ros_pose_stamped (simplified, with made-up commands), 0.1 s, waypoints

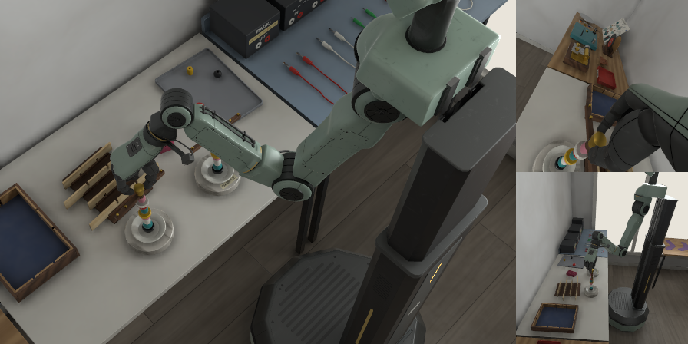R 454 363 253, -1 0 -100, 40 92 0, 13, tips 19 34 149, 21 78 151, 8 53 85, -13 50 75. Base. Camera -325 785 1726, 35 -38 -85, -71 -71 2
pose: {position: {x: 0.4535, y: 0.3633, z: 0.2535}, orientation: {x: -0.202, y: -0.979, z: 0.002, w: 0.003}}
gripper: {position: 0.0128}
thumb: {thumb_x: 0.0193, thumb_y: 0.0340, thumb_z: 0.1494}
index: {index_x: 0.0209, index_y: 0.0783, index_z: 0.1508}
middle: {middle_x: 0.0082, middle_y: 0.0535, middle_z: 0.0848}
ring: {ring_x: -0.0134, ring_y: 0.0497, ring_z: 0.0753}
base: {forward: 0.0000, left: 0.0000, turn_left: 0.000}

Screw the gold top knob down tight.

pose: {position: {x: 0.4528, y: 0.3636, z: 0.2540}, orientation: {x: -0.203, y: -0.979, z: -0.004, w: 0.001}}
gripper: {position: 0.0111}
thumb: {thumb_x: 0.0048, thumb_y: 0.0363, thumb_z: 0.1494}
index: {index_x: 0.0344, index_y: 0.0767, index_z: 0.1507}
middle: {middle_x: 0.0081, middle_y: 0.0534, middle_z: 0.0848}
ring: {ring_x: -0.0133, ring_y: 0.0497, ring_z: 0.0754}
base: {forward: 0.0000, left: 0.0000, turn_left: 0.001}
